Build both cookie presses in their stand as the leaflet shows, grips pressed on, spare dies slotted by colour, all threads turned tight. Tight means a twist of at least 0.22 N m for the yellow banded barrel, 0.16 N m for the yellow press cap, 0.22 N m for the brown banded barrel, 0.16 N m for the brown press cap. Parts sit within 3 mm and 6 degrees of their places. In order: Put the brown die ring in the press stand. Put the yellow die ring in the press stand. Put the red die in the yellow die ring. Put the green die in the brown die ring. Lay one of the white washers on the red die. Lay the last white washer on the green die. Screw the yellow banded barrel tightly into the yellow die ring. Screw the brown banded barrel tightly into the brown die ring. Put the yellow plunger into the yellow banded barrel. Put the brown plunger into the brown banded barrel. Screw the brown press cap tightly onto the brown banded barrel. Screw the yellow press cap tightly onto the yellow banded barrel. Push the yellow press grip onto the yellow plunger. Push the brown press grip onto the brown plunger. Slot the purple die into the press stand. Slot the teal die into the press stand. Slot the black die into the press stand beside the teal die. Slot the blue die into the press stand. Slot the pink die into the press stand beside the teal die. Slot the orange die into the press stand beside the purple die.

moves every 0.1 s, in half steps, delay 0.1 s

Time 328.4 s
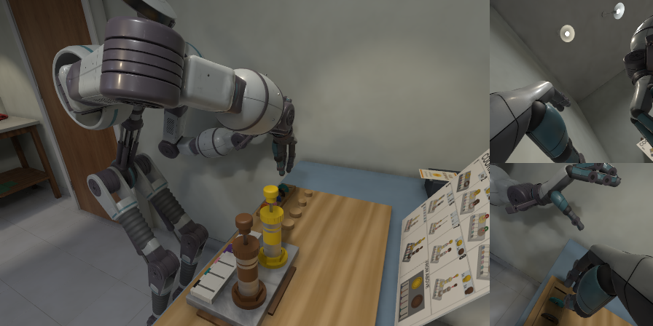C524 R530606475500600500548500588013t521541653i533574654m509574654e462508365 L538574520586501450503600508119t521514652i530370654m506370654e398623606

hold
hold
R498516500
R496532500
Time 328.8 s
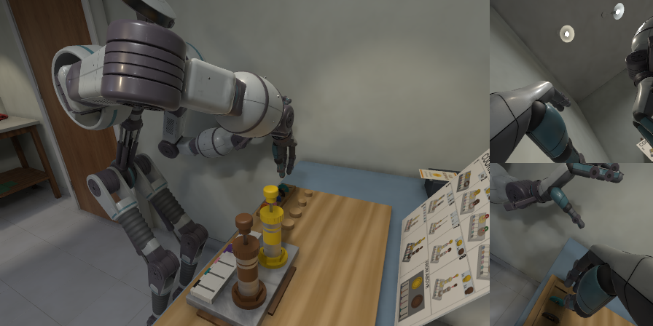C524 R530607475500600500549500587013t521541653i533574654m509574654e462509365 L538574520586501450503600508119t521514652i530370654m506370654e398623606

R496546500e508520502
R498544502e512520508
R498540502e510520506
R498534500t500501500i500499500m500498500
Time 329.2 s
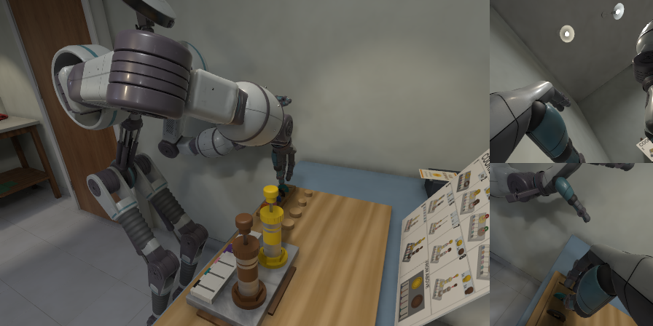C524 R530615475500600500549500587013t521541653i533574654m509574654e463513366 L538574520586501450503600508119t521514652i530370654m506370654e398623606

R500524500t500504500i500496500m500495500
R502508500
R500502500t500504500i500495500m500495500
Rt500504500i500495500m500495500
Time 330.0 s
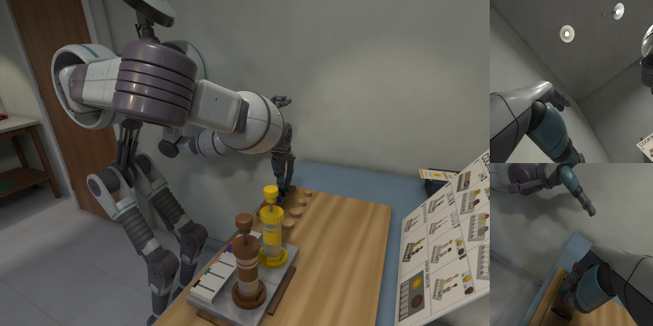C524 R530620476500600500549500587001t521545653i534567655m509566655e464516366 L538574520586501450503600508119t521514652i530370654m506370654e398623606

R500496500t503523491i498491496m499490495
R500476500m499490495
R498452496i498490496
R491430480e471456483
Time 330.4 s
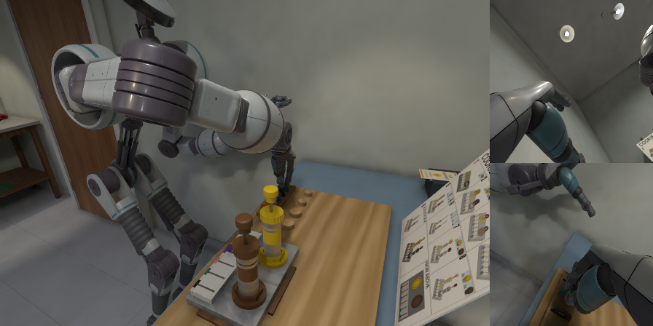C524 R530619476500600500549500587000t521549652i533567654m509566654e464515366 L538574520586501450503600508119t521514652i530370654m506370654e398623606

R478426459t502520493e447458464
R465442431e422472447 Le500500500
R454470410502500500500e405496436
R452484398e395502436
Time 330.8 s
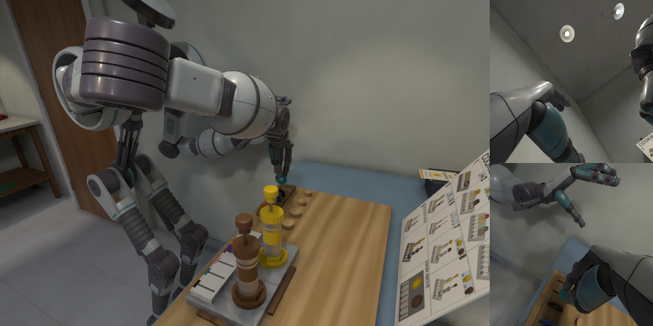C524 R525606468500600500549500587000t521549652i533567654m509566654e454508359 L538574520586501450503600508119t521514652i530370654m506370654e398624606

R446500398e390518438
R450496398e390520445
R448498400502498502500e388524451
R448498400e386524457
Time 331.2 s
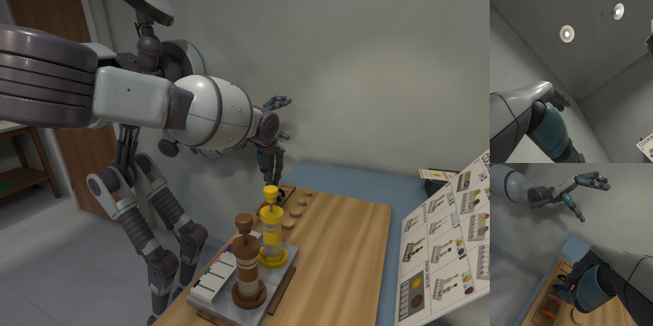C524 R515603447502600501549498587000t521549652i533567654m509566654e431510346 L538574520586501449503600508119t521514652i530370654m506370654e398622606

R448496398e383520463
R446500398e387524471
R448498398e389520477
R450494400500500500500e389516483
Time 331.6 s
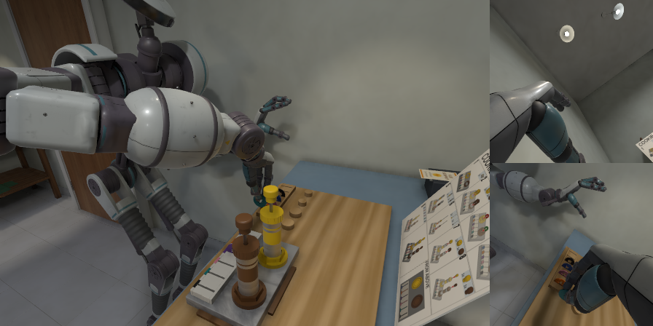C524 R505603427502600502548497587000t521549652i533567654m509566654e408515339 L538574520586501449503600508119t521514652i530370654m506370654e398623606

R450496400e394516490
R450494398e400516496
R448496398500500502500e406516500
R448498398e412516504
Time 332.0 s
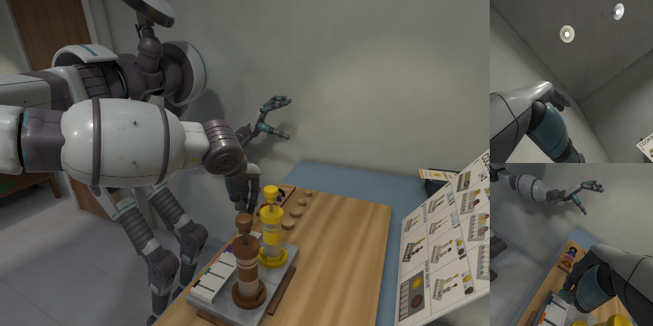C524 R494601406503600503548497587000t521549652i533567654m509566654e385519336 L538574520586501449504600508119t521514652i530370654m506370654e398623606

R448500398502500502500e418518507
R452496396e424512509
R450504400e432510509
R457512414500500500500e446510510
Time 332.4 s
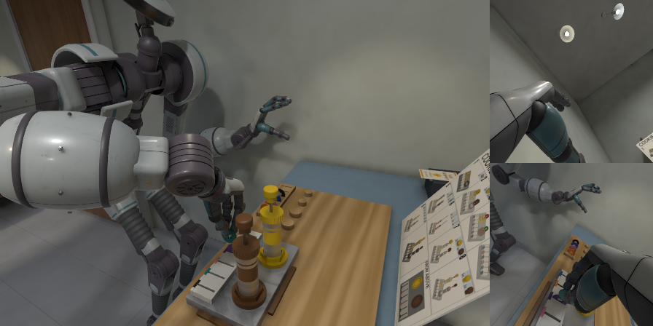C524 R484601386502600504548495587000t521549652i533567654m509566654e367522337 L538574520586501450503600508119t521514652i530370654m506370654e397622606

R467528435e466510507
R485540467
R498544494
R506530506
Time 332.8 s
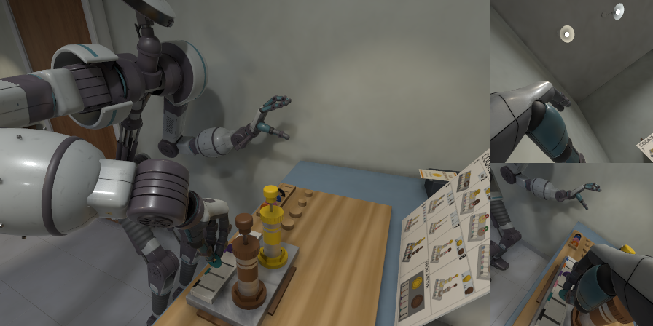C524 R477605372503600505549494587000t521549652i533567654m509566654e359524339 L538574520586501450504600508119t521514652i530370654m506370654e398623606

hold
hold
hold
hold
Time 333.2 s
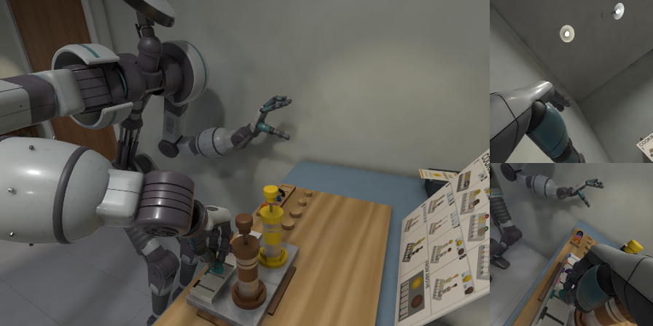C524 R477609373502600504548495587000t521549652i533567654m509566654e361525339 L538574520586501450503600508119t521514652i530370654m506370654e398623606

R500506500
R500512500
R500514502
R502510504
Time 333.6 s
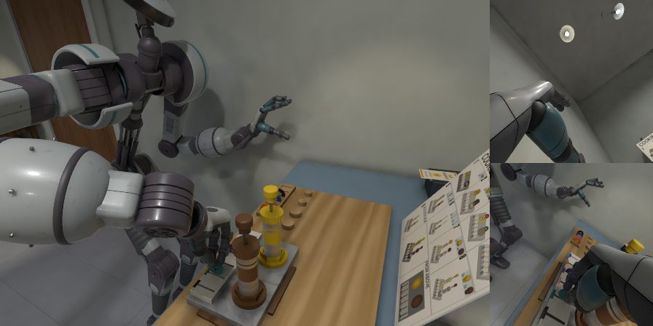C524 R477610373502600504549495587000t521549652i533567654m509566654e361525339 L538574520586501450503600508119t521514652i530370654m506370654e398623606

R502508504
R502506502
R500506500
R500504500
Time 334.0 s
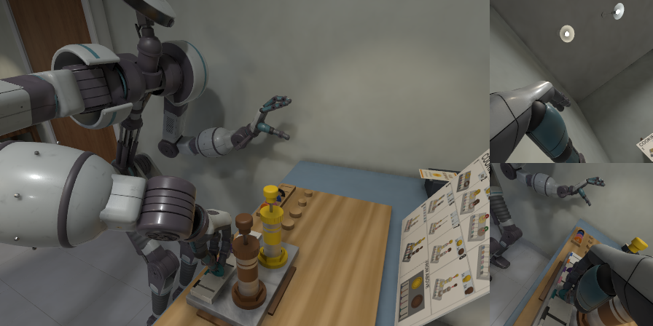C524 R477612374502600504549495587000t521549652i533567654m509566654e362526338 L538574520586501450503600508119t521514652i530370654m506370654e398623606

hold
hold
R500506500500498500500
R500510498t501515494i499493497m499492496
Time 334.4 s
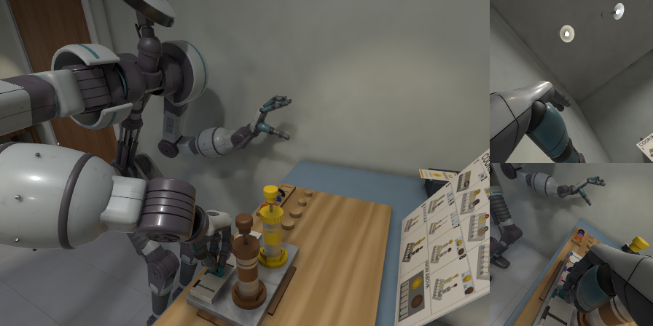C524 R477613373502600504548495587000t521549652i533567654m509566654e362526338 L538574520586501450503600508119t521514652i530370654m506370654e398623606

R500510498500498500500t500505498i500498499m500497499
R500506500t500499500i500501500m500501500
hold
Rm500501500
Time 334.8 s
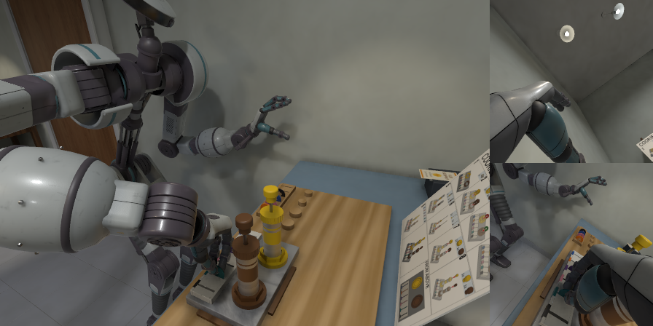C524 R477614373502600504547495588000t521547653i534568654m509568655e363526338 L538574520586501450503600508119t521514652i530370654m506370654e398623606

Rt500499500i500501500m500501500
Rt500497500i500503500m500503500
Rt500496500i500505500m500504499
R500494500t500498500i500502500m500502500
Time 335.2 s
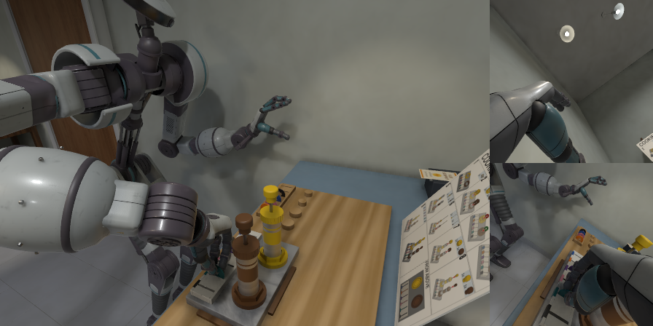C524 R477614373502600504547495588005t521545653i534570654m509570654e363526338 L538574520586501450503600508119t521514652i530370654m506370654e398623606

R502472504t500497500i500503500m500504500
R507454516
R524452545e520482497
R539464576e542476492
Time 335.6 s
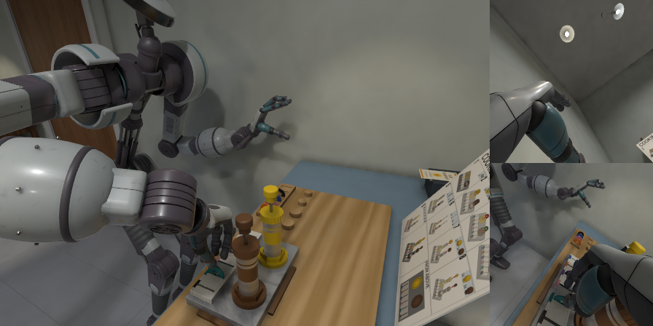C524 R478608375503600504548495588012t521542653i534574654m509574654e362525338 L538574520586501450504600508119t521514652i530370654m506370654e398623606

R550480596498500502500i500501500
R552492600
R552494602e582486493
R550496602e590482498
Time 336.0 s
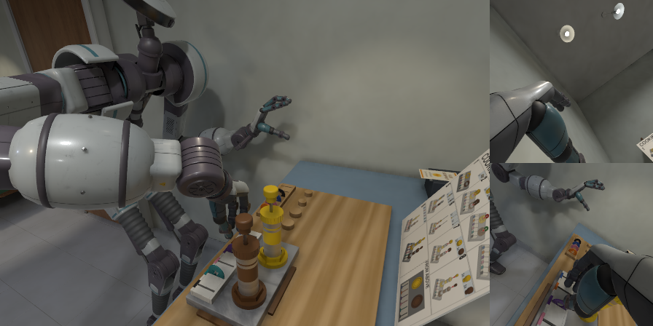C524 R489604395501600503548497588013t521542653i534575654m509574654e374522337 L538574520586501450503600508119t521514652i530370654m506370654e398623606

R552496604500500498500e594480500
R554496604e598482504
R552498604500502500500e606482510
R552492602498502500500e609474516
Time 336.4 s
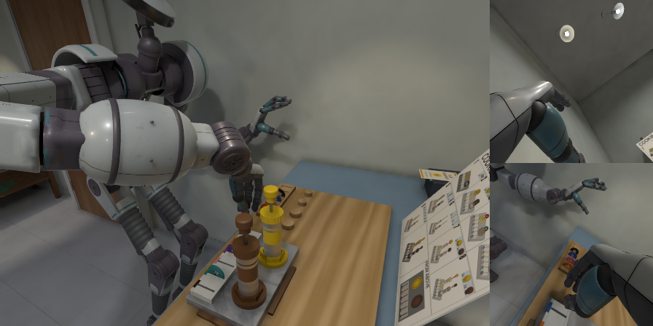C524 R499604416501600502548497588013t521542653i534575654m509575654e394518337 L538574520587501450503600508119t521514652i530370654m506370654e397623606

R552496604e613474523
R552496604e613476529
R552496604e613474535
R552498602500500500500e612474543
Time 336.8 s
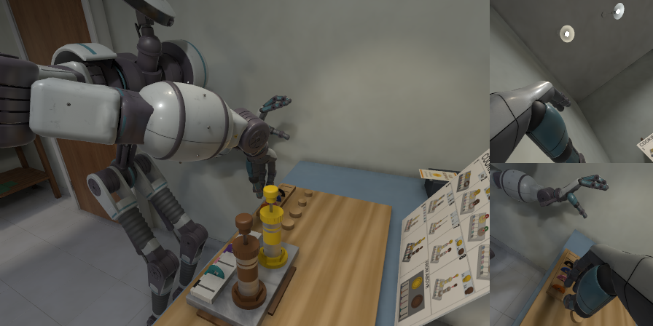C524 R510602437500600501548499588013t521542653i534575654m509575654e417512341 L538574520587501450503600508119t521514652i530370654m506370654e397622606

R552496602e614476549
R554494602e610478555
R550504600498502498500e606486558
R545512586e592490556
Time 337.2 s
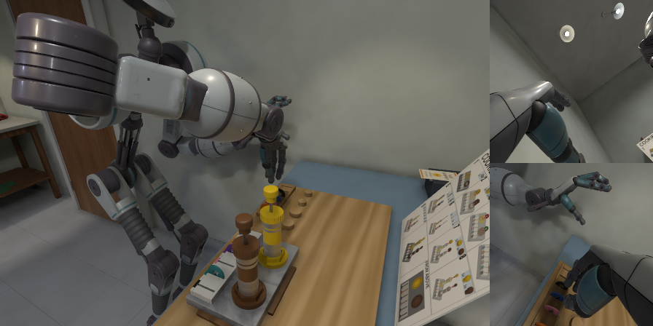C524 R520602458500600501548500588013t521542653i534575654m509575654e441507351 L538574520587501450503600508119t521514652i530370654m506370654e397623606

R528528553e558502538
R511534520e529512517
R500524502502500500500
hold
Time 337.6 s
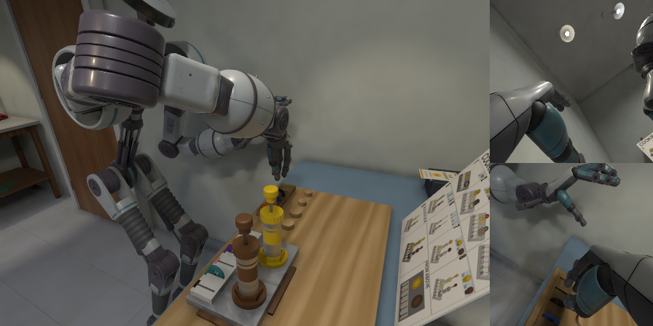C524 R525607468500600500549500587013t521542653i534575654m509575654e455506360 L538574520586501450503600508119t521514652i530370654m506370654e398623606

hold
hold
R502518500
R502532500
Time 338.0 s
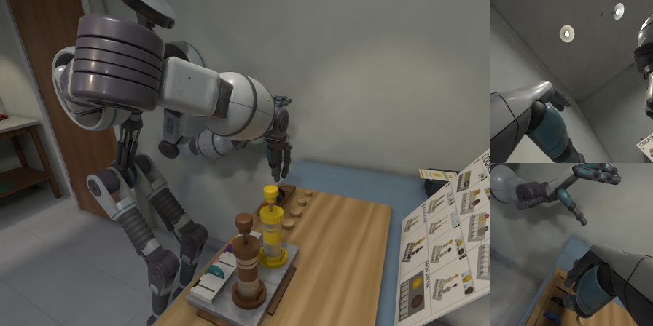C524 R525607468500600500549500587013t521542653i534575654m509575654e455507360 L538574520586501450503600508119t521514652i530370654m506370654e398624606

R500546500
R500546500e512522506
R498542500
R500530500i500499500m500499500
